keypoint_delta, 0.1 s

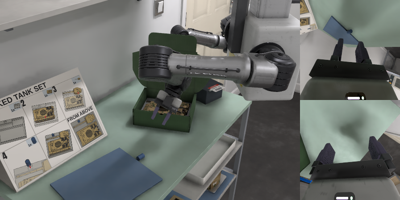R 96 725 1655, -33 94 -2, -5 0 100, 94. L 42 723 1126, -46 75 -48, 89 37 -28, 36. Base. Camera 832, 0 49 87, 100 -1 0

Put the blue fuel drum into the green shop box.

R500500500500500500499500500 L495527476483476475489488499 B500500500
